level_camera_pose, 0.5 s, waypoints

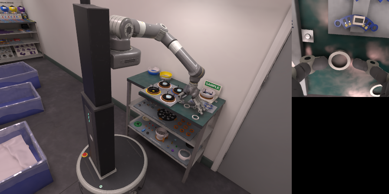R 372 667 992, 0 100 0, 78 0 -63, 47, tips 0 -36 158, 30 121 160, 0 34 160, -30 125 157. Base. Camera 674, 5 53 85, 100 -9 0
R593667498500600500578500437047t500500500i500500500m500500500r500500500 B500500500

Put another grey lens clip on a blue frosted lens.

R593667498501600500579500438030t500508500i500504496m500490500r500499500
